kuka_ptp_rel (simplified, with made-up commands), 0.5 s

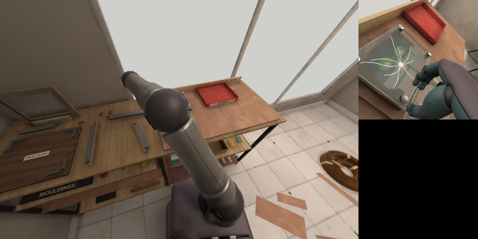R joints -49 40 -19 69 -24 83 108, 552 240 111, 0 0 -100, 35 -94 0, 33, tips 15 23 125, 24 71 125, 7 71 125, -10 40 66, -21 39 60. Torso joints 593. Base. Camera 19 152 614, 64 -3 -77, -5 -100 0

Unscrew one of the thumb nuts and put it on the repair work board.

PTP_REL {A1 -0.01, A2 0.23, A3 0.02, A4 0.15, A5 0.04, A6 -0.32, A7 0.20}
GRIP(33.0)
